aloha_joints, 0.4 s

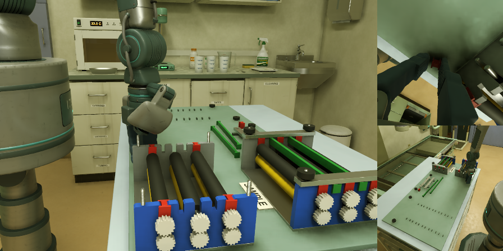R joints 43 50 120 1 9 114, 356 -300 29, 0 0 -100, 39 -92 0, 23. Torso joints 283. Base. Camera 296 -905 296, 24 93 -28, 97 -25 1
[0.744, 0.870, 2.100, 0.011, 0.164, 1.989, 0.26, 0.283, 0.000, 0.000, 0.000]

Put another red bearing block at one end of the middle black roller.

[0.743, 0.871, 2.097, 0.011, 0.166, 1.990, 0.13, 0.283, 0.000, 0.000, 0.000]
